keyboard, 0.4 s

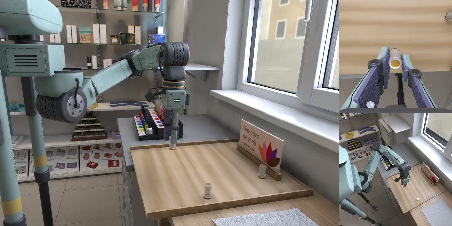R 15 264 725, 1 100 -1, 21 -1 -98, 19. Base. Camera 402, 1 25 97, 100 -2 0

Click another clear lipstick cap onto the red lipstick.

> a9 r12 w96 x8
